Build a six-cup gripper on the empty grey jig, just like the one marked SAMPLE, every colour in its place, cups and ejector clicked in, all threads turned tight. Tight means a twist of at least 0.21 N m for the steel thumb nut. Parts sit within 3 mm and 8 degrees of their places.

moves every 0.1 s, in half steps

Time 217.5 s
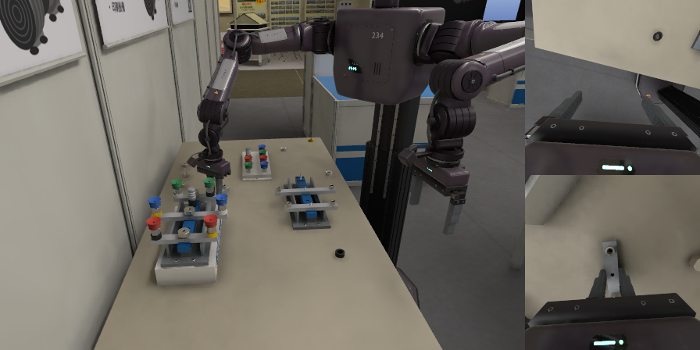C526 R456651522500600500417500556021e478536578 L588609416500600500480500598110e655517438

R530464505500506500500
R559454509500516500500
R587454513500528500500
R605460516500540500500e497488532
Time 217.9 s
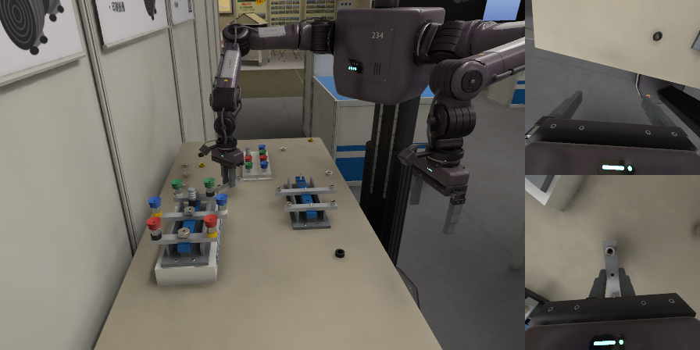C526 R470642524499600500428500569021e477531585 L588609416500600500480500598110e655517438

R615466516500546500500e498490524
R617468514500546498500
R617468514500548498500
R617468516500548498500
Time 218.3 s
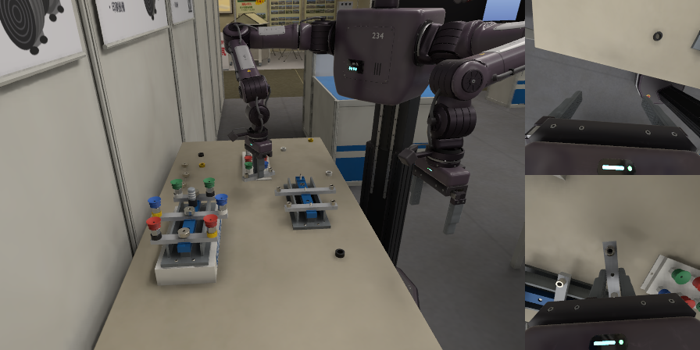C526 R493636526499600500453500588021e476530589 L588609416500600500480500598110e655517438

R617470518500548498500
R617470516500548500500e499502464
R609472515500542500500e503502452
R595478512500532498500e506506450
